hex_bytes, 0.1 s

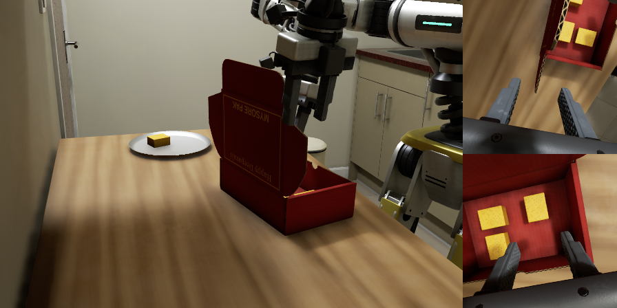R 109 287 946, -28 95 -17, -51 0 86, 54. L 114 179 717, -8 99 15, 87 0 49, 50. Base. Camera 405, 0 32 95, 100 -1 0

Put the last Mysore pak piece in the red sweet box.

82795B80080B8217E58308008008008008008008C5800800800
